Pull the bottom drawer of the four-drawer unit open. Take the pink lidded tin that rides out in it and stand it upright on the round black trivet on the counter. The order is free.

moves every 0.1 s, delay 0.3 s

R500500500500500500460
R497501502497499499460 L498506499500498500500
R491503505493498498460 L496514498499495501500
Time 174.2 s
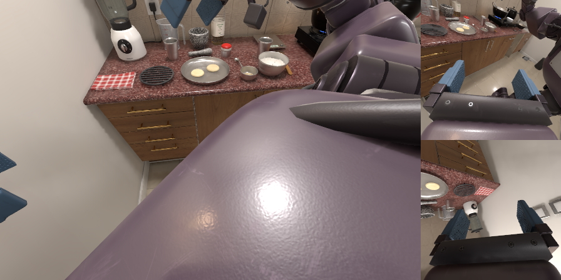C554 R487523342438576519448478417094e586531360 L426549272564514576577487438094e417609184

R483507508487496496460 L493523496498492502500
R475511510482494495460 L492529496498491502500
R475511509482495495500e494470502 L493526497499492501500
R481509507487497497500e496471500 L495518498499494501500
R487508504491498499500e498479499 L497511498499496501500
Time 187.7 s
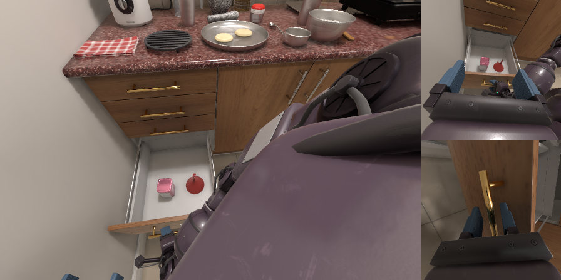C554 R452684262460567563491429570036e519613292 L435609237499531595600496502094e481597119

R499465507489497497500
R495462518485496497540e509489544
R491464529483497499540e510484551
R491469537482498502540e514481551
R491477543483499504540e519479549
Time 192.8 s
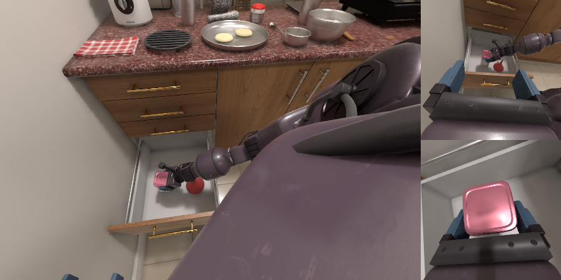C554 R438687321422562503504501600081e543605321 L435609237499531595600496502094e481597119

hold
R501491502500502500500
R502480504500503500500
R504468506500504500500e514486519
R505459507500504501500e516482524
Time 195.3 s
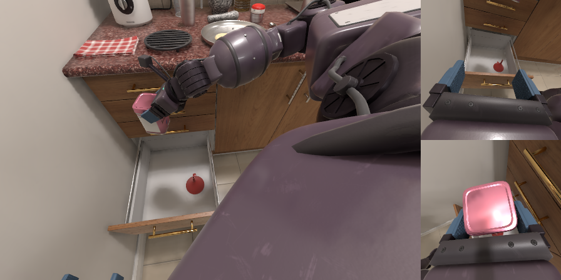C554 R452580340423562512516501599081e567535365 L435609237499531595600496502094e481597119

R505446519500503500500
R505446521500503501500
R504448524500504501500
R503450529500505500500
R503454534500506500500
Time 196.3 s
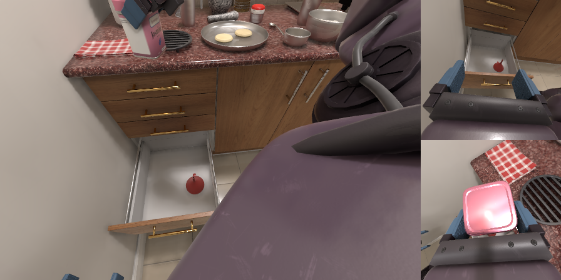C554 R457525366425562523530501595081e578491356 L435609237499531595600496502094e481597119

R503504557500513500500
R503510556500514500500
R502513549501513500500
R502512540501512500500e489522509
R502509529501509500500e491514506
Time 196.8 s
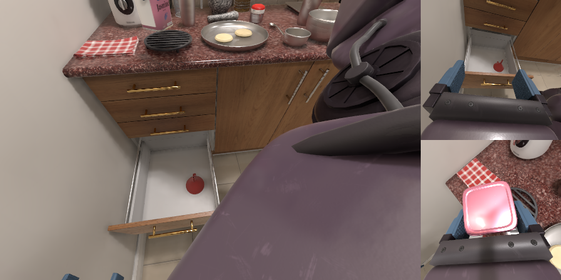C554 R458521395431562537548501588081e575498359 L435609237499531595600496502094e481597119

R501506519501506501500e495508504
R501504509500504500500
R500501502500502500500
R500499499
hold
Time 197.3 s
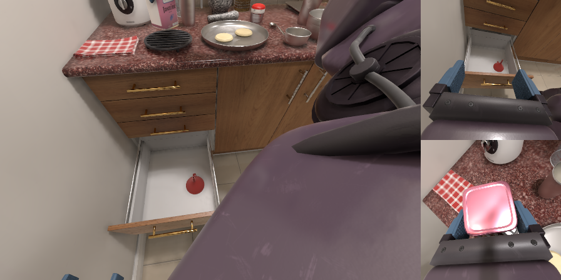C554 R459525411438562548561501579081e570508364 L435609237499531595600496502094e481597119

hold
hold
R500506500
R500514500
R500517500
R500515500
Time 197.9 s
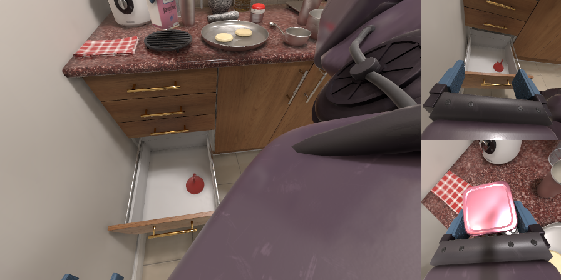C554 R459526412438562549562501578081e570508364 L435609237499531595600496502094e481597119

R500512500
R500510500
R500509500
R501507499
R501506499
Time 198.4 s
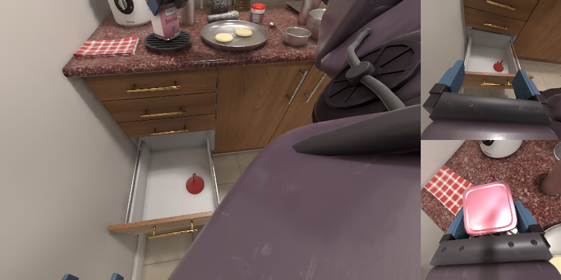C554 R459534412438562549562501578081e570510364 L435609237499531595600496502094e481597119

hold
hold
hold
R500507500499500499513
hold
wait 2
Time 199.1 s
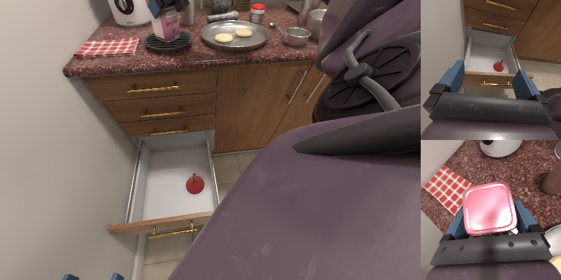C554 R459535412438561549562501578081e571510364 L435609237499531595600496502094e481597119

hold
hold
R503495497
R507492494
R515484489
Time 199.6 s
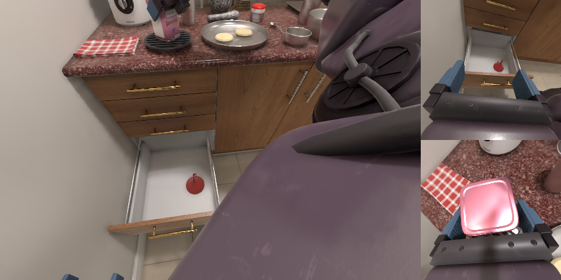C554 R459536412438562549562501578094e571510364 L435609237499531595600496502094e481597119

R522479483
R528478478e521437470
R532481474e522435462
R534484474e521443459
R531487476
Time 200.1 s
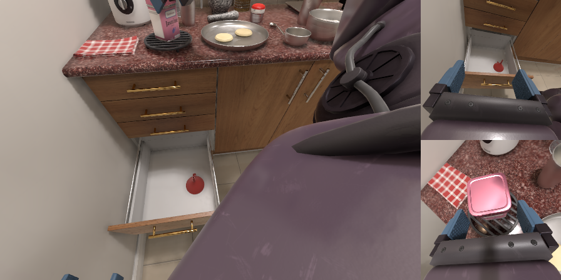C554 R466529406438561549562501578094e576497359 L435609237499531595600496502094e481597119

R525490480
R519493485500499499500
R512496491
R505498496
hold
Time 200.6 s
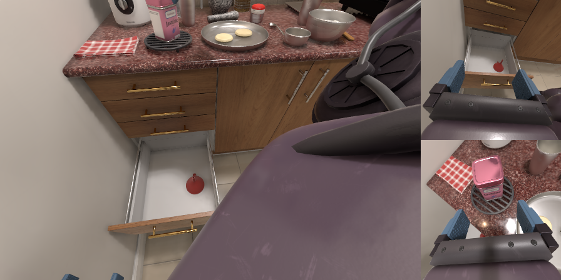C554 R482522394438561549563501578094e586471340 L435609237499531595600496502094e481597119

hold
hold
hold
hold
hold
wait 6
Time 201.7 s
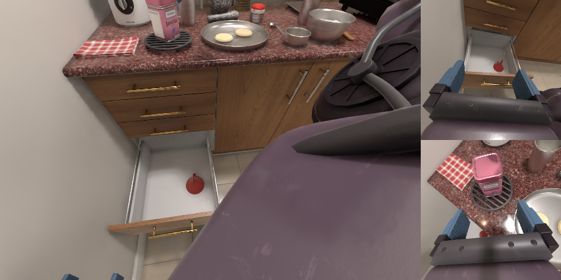C554 R484521393438562548562500579094e588468336 L435609237499531595600496502094e481597119

hold
hold
hold
hold
hold
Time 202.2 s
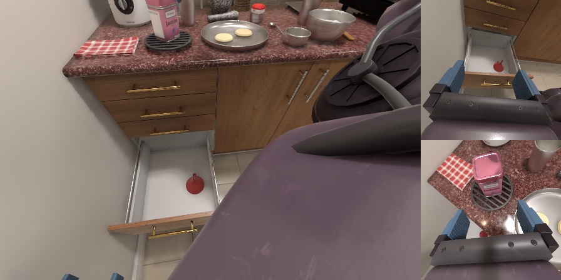C554 R484521393438562548562500579094e588468336 L435609237499531595600496502094e481597119

done
